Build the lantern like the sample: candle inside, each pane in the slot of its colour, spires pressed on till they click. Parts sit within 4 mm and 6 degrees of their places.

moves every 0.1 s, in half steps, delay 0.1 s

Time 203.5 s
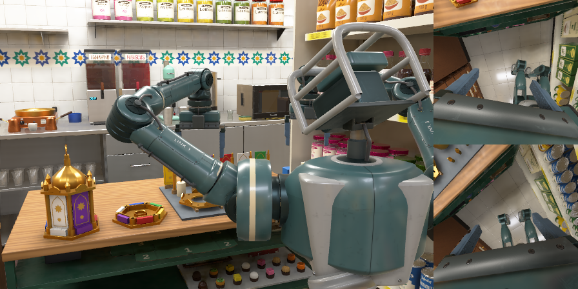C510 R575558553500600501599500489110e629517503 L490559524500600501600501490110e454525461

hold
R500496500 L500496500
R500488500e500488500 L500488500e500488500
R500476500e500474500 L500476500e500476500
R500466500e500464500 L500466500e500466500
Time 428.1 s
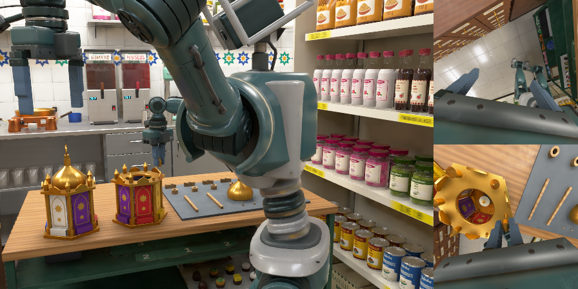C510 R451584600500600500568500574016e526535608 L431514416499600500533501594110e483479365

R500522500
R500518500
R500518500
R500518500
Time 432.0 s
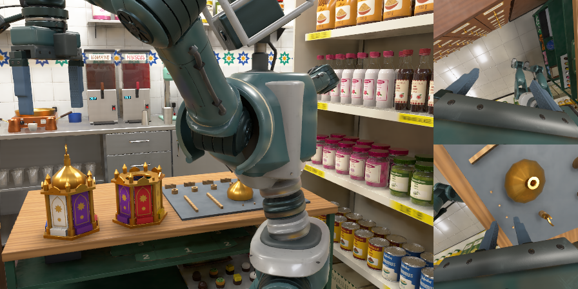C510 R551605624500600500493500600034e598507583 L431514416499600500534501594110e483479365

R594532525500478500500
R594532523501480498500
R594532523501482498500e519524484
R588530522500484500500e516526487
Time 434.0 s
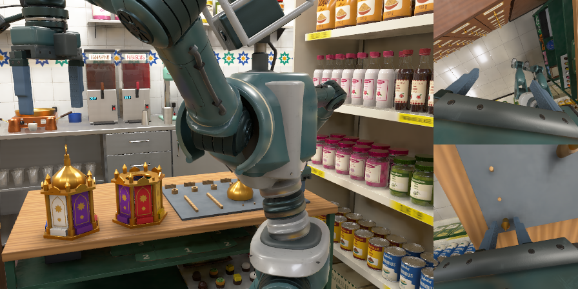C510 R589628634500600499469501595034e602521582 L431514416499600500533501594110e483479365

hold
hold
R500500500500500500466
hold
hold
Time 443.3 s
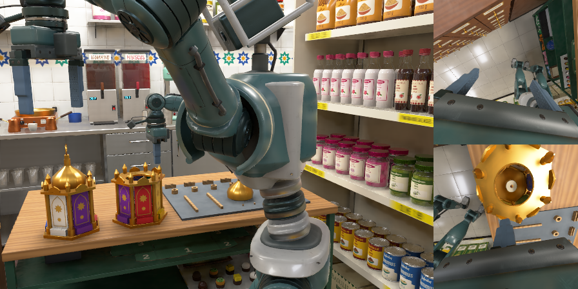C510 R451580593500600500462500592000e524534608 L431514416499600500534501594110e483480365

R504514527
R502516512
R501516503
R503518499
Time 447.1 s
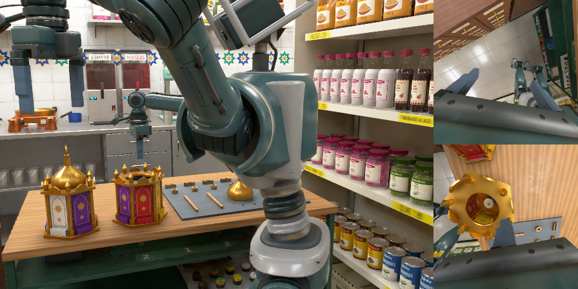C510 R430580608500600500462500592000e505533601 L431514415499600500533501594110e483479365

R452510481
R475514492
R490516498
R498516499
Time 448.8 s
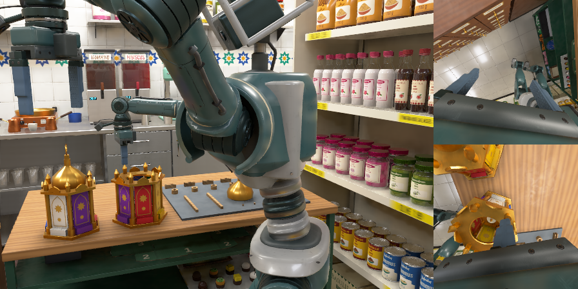C510 R419583604500600500462500592000e493534593 L431514416499600500533501594110e483479365

R489492435
R487504424e492504493
R489506426e488500491
R490510449
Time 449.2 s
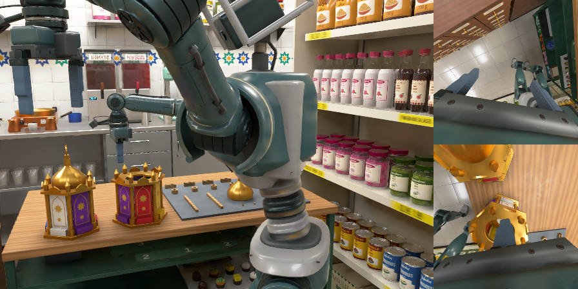C510 R417580592500600500462500592000e492533592 L431514416499600500533501594110e483479365

R493514474
R497516490
R501516498
R502520501
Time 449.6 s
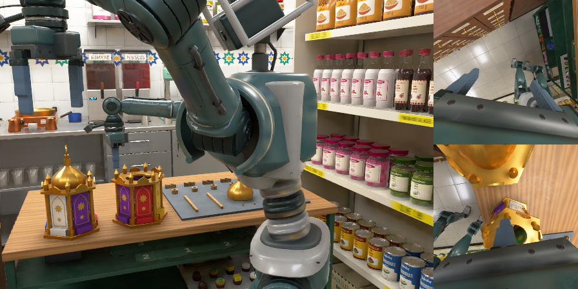C510 R415583585500600500462500592000e490534591 L431514416499600500533501594110e483479365

R504524501
R506534502
R506542502
R506544502
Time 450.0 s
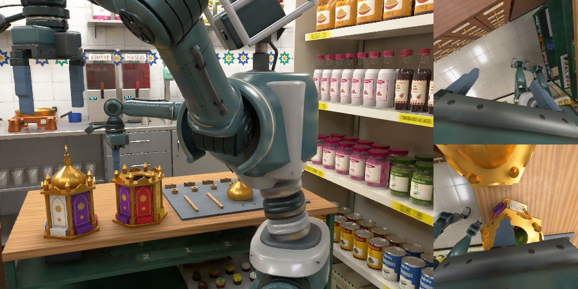C510 R416584585498600501462499592000e491535591 L432514415499600500534500594110e483479365

R505542504
hold
hold
R503524503
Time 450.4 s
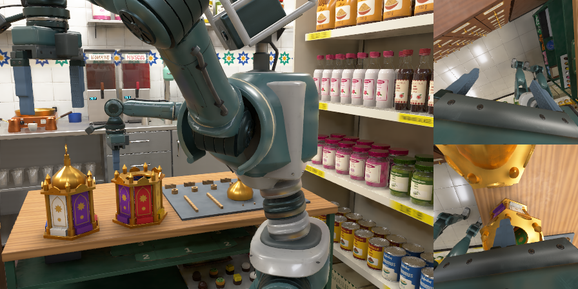C510 R416584585497600501462498592000e491535591 L432514415499600500534500594110e483479365

R501506503
R497486501
R504470495
R527474476
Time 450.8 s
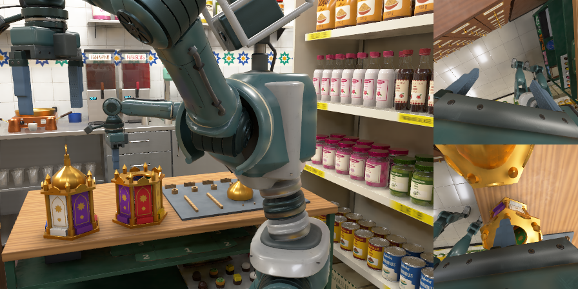C510 R415582585500600500462500592000e490535591 L431514416499600500533501594110e483480365

R551492460
R560504453
R558506452e539506526
R542510465
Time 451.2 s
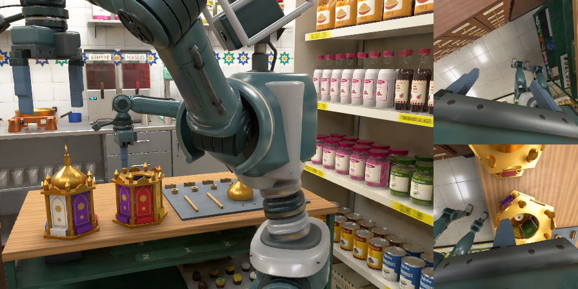C510 R426580576499600501462499592000e497536596 L431514416499600500533501594110e483479365

R522514483
R507516494
R501516498
R503520499
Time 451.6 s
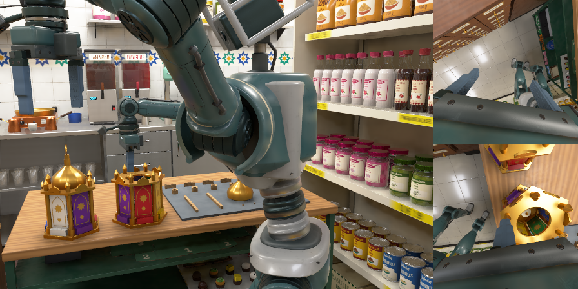C510 R430583573500600500462499592000e501537598 L431514416499600500533501594110e483479365

R504524501
R506534502
R506542502
R506544502
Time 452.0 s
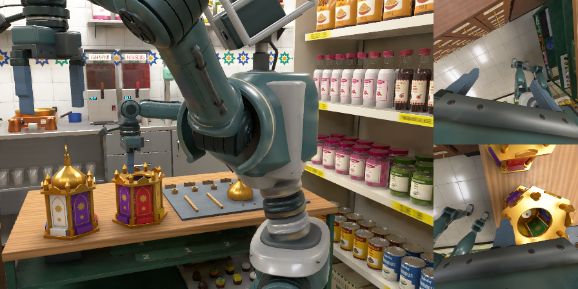C510 R431584572498600501462498592000e502538598 L432514415499600500534500594110e483479365

hold
hold
R503524503
R499506502
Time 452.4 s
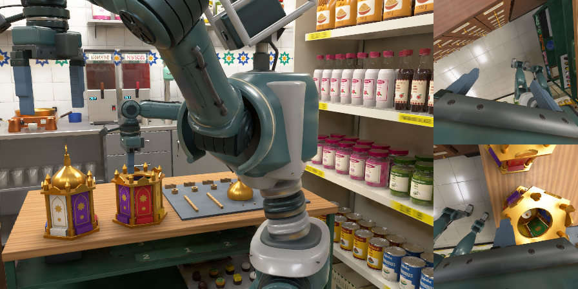C510 R431584572498600501462498592000e502538598 L432514415499600500533500594110e483480365

R497486501
R502468501499500497540
R512462507500500500540
R526472517500500500540
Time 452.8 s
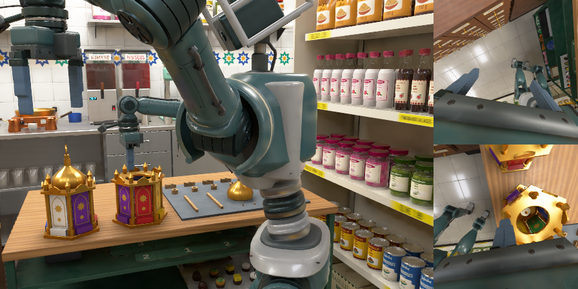C510 R431580573500600500462500592004e501537598 L431514416499600500533501594110e483480365

R544486531500502500537
R561500542
R574510551
R583516557e596494534
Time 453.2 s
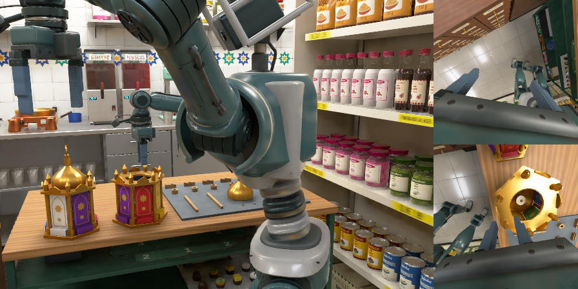C510 R444578582500600501463499593044e515535605 L431514416499600500533500594110e483479365

R586520558500502500500e597486528
R586522558
R585522558498502499500
R585524558498504499500
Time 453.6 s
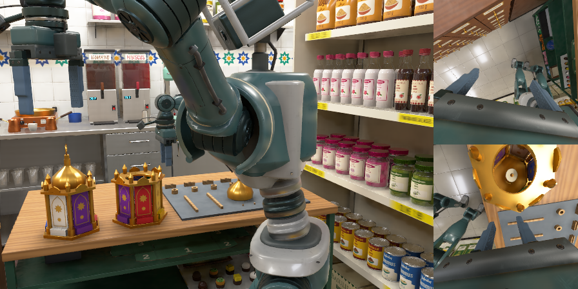C510 R461582593499600501464499593045e532533610 L431514416499600500534500594110e483479365

R585526558
R585526558500502500500
R585526558500502500500
R586526558501504498500
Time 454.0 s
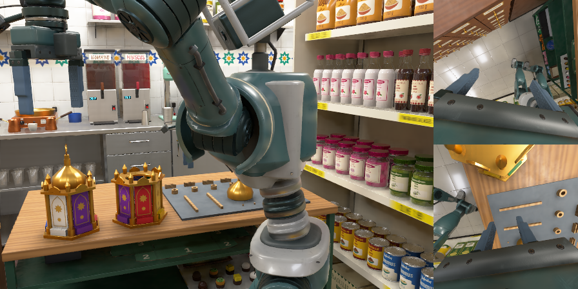C510 R480588606499600500466500594045e553529610 L431514416499600500533500594110e483479365

R585526556
R585526558500502500500
R585526558500502500500
R585526558
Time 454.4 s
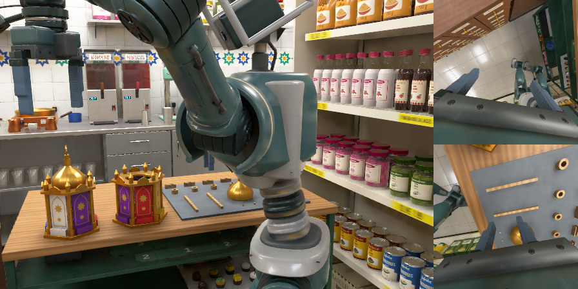C510 R499594619500600500467500595045e570522605 L431514416499600500533500594110e483479365

R585526558500502500500e544478477
R585526558e536486480
R580524554500502500500
R571522548
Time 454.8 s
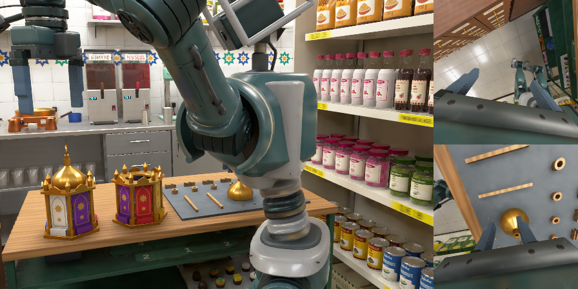C510 R518599632500600499468500595045e579517600 L431514416499600500534501594110e483479365

R556518538
R539510526
R520506515
hold
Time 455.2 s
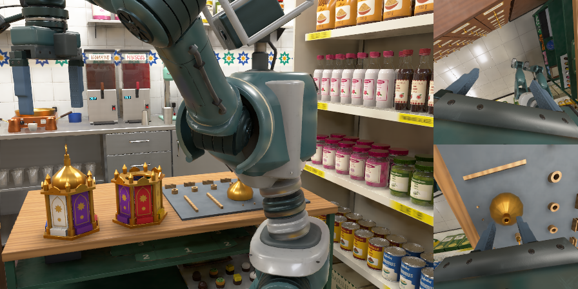C510 R529603640500600499469501595045e583515598 L431514416499600500534501594110e483479365

hold
hold
hold
R498512499501502498500
R498524499
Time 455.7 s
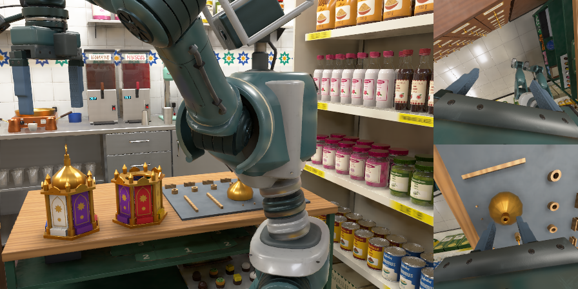C510 R529603640500600499469500595045e583515598 L431514416499600500534501594110e483479365

R498528499
R500528500
R500524500
R500520500
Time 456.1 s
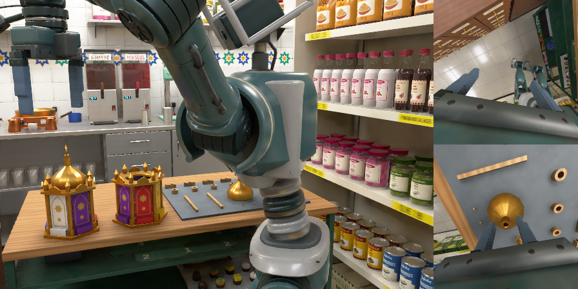C510 R529609639501600500470501595045e580517600 L431514416499600500533501594110e483479365

hold
R500502500
R500500500502500501460
R500500500502500501460
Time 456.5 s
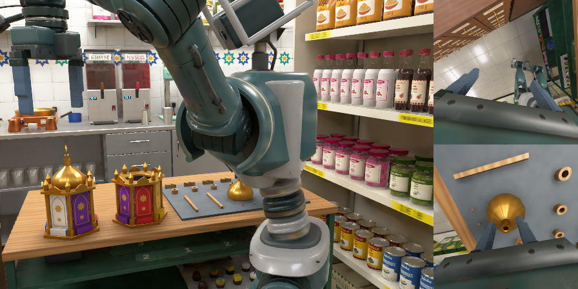C510 R529611639501600500470500595045e579517600 L431514416499600500533501594110e483479365

R500500500500500500460
R500500500500500500463
R500500500
hold
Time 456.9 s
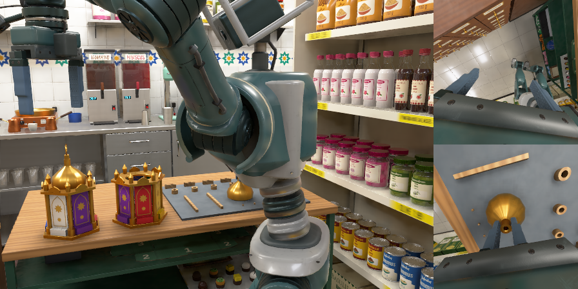C510 R529611639500600500470500595021e579517600 L431514416499600500534501594110e483479365

hold
hold
R500474500
R496446499
R484424491
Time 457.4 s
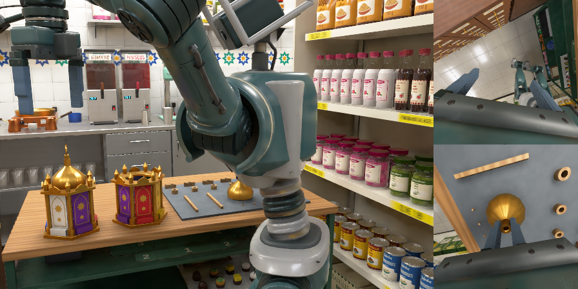C510 R529610639501600500470500595020e580516600 L431514416499600500533501594110e483479365

R470412484
R455414478
R442422472
R431432468
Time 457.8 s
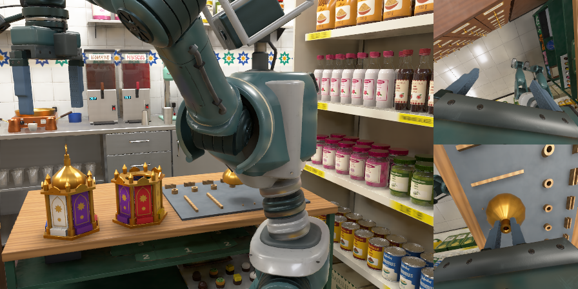C510 R521589635501600501470499595020e583514598 L431514416499600500533501594110e483479365

R426440464
R422446462
R419450461
R415456459
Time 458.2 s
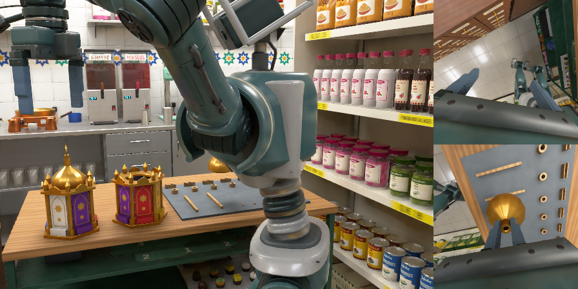C510 R507577629501600501470499595020e577517602 L431514416499600500533501594110e483479365

R413460459
R413464459
R414466457
R414468457
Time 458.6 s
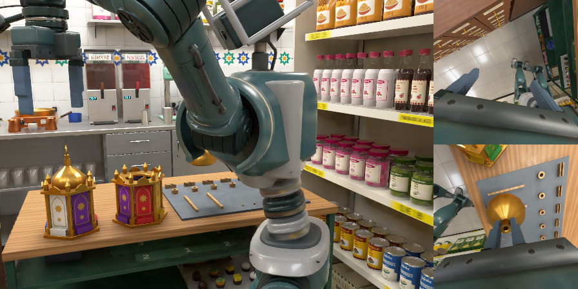C510 R485567618501600501470499595020e556527609 L431514416499600500533501594110e483479365

R412468456e408522510
R411470458e402512504
R411472458e400506497
R410476455e409492491
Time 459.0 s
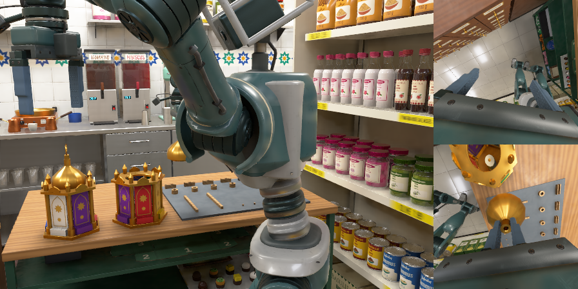C510 R468561610501600501470499595020e540530610 L431514416499600500533501594110e483479365

R410480455e415474487
R410484455e417468482
R414490457e419472476 Le500500500
R424502463e431488474
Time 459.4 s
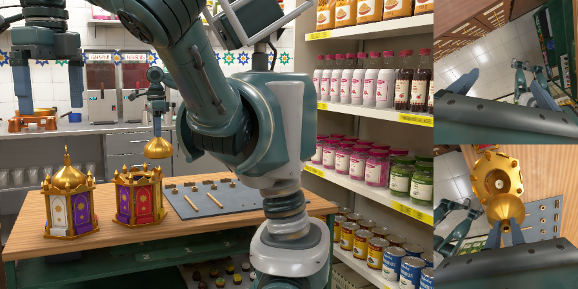C510 R448557600501600501470499595020e519525607 L431514416499600500534501594110e483479365

R438516471e445500476
R459536479
R477550488
R491552496
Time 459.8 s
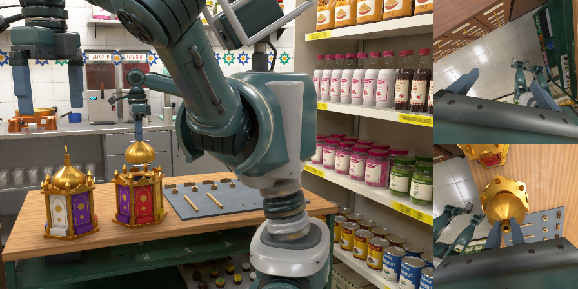C510 R434561593500600501470499595020e507525602 L431514416499600500534501594110e483479365

R498544499
R503524499
R502506501
R500498500
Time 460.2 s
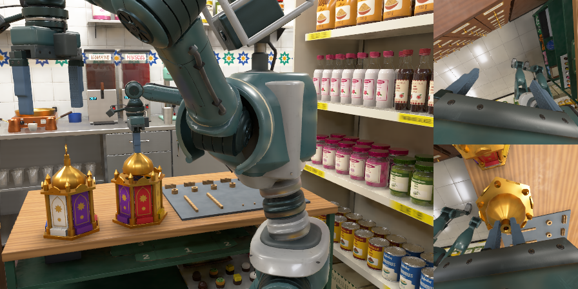C510 R433570593500600501470499595020e507529602 L431514416499600500533501594110e483479365

hold
R500500500
R500504500
R500510500
R500514500
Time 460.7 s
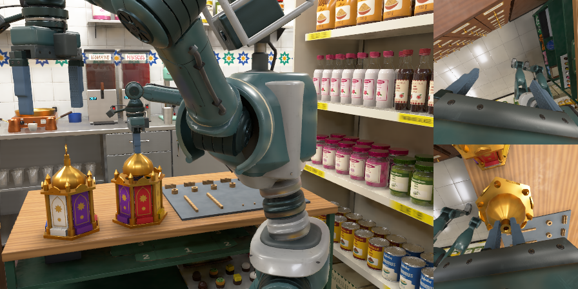C510 R433571593500600501470499595020e507529602 L431514416499600500533501594110e483479365

R500512500
R501510498
R501510498
R500510500
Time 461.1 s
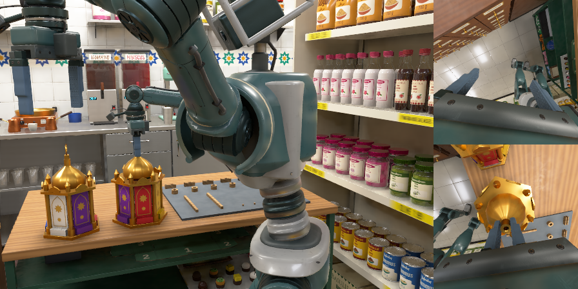C510 R433574593500600501470499595020e507530602 L431514416499600500534501594110e483479365

R500508500
R500504500
hold
hold
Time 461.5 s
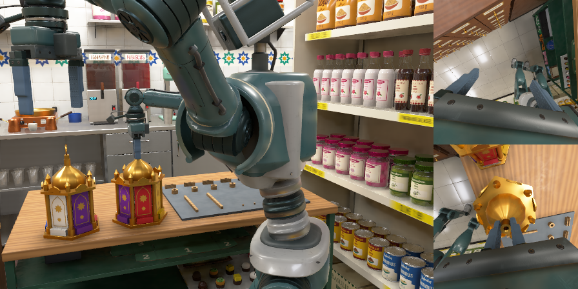C510 R433576593500600501470499595020e507531602 L431514416499600500533501594110e483479365

R500500500500500500516
hold
hold
hold
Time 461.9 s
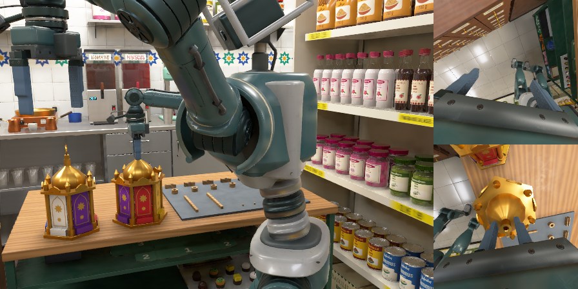C510 R433576593500600501470499595036e507531602 L431514416499600500533501594110e483479365

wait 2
R500472500
R504448501
R519452507
R538470518
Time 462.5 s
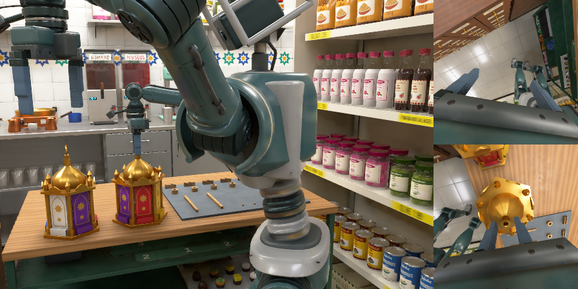C510 R433570593500600501470499595036e507529602 L431514416499600500534501594110e483479365

R559486530
R575502539500500500494e577492529
R586514543e588496527
R592518545
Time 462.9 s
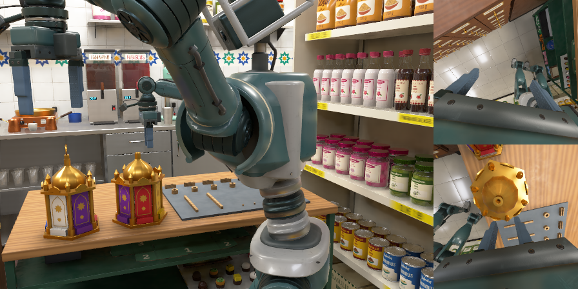C510 R446566599500600501470499595033e519527607 L431514416499600500534501594110e483479365

R594524546
R592526545
R591530543
R590530545
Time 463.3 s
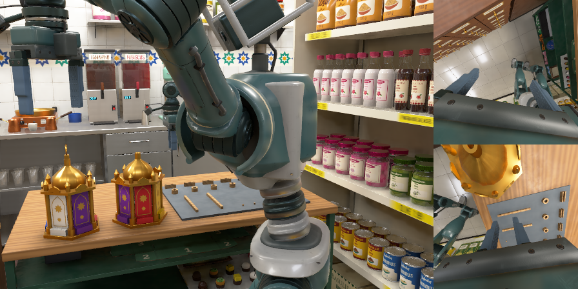C510 R466571609500600501470499595030e541528611 L431514416499600500533500594110e483480365

R590530545
R590532545
R590534545
R590534545
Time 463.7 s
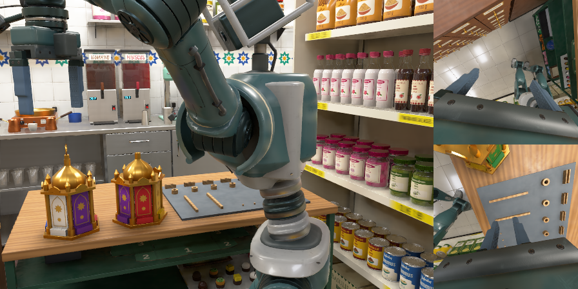C510 R486579619500600501470499595030e561526608 L431514416499600500533500594110e483480365

R590534545
R590534545
R590534545
R590536545
